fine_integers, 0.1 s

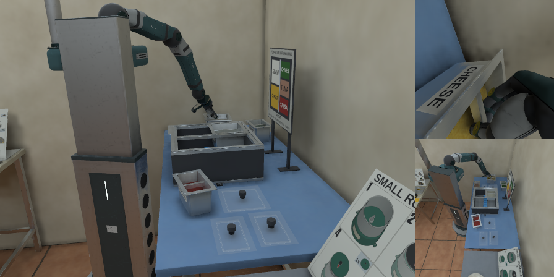R 673 -287 860, 12 -58 -81, 96 28 -6, 6, tips 16 36 124, 23 57 126, 7 57 125. Base. Camera -1159 -644 1326, 93 21 -30, 21 -98 -4
67281,-28699,85991,15479,21069,-5719,569,1589,3642,12390,2308,5686,12550,673,5736,12482,0,0,0

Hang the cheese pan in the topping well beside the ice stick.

67408,-28712,89033,15469,21041,-5658,0,1854,6052,11301,2080,4386,12033,554,4506,11887,10,0,-2
